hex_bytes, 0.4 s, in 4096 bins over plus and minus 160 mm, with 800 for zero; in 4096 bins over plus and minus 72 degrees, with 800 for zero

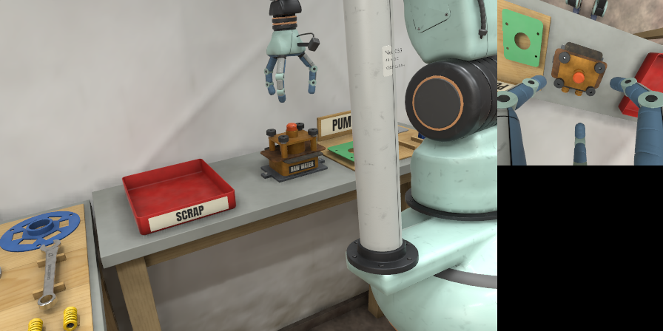R 82 198 953, 0 100 -1, -98 -1 -19, 101, tips 0 -62 147, 49 28 147, -49 28 147. Base. Camera 408, -3 38 92, 100 9 0

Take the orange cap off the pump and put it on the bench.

8077E07FE80A7FF81981680087D8017717AC80188F7AC801800800800
